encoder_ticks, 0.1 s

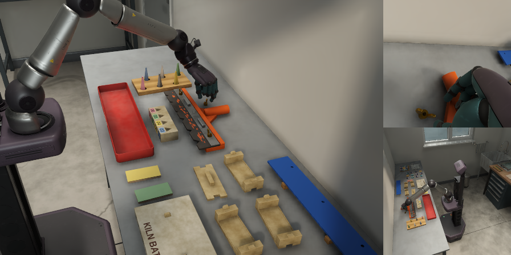R joints -8 40 -2 79 -42 46 81, 676 -15 896, 0 0 -100, 66 -76 0, 19, tips 15 23 125, 15 70 125, 7 44 75, -10 40 66, -22 39 60. Torso joints 591. Base. Camera 201 -1131 1578, 29 77 -56, 94 -34 1
1962,2502,2028,2949,1575,2570,2973,19,15,23,125,15,70,125,7,44,75,-10,40,66,-22,39,60,591,0,0,2048

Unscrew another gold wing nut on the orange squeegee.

2050,2422,2055,3030,1582,2497,2853,20,15,22,125,15,71,125,7,44,75,-10,40,66,-22,39,60,591,0,0,2048
